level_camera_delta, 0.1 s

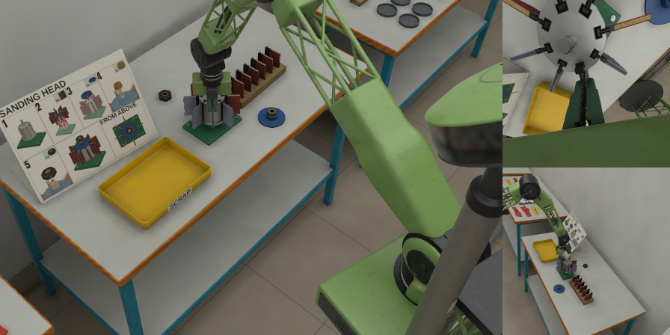R -80 1386 1427, 0 100 0, 100 0 7, 5. Base. Camera 1506, 2 76 66, 100 -3 0

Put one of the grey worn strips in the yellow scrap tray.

R500459500500500500495 B500500500
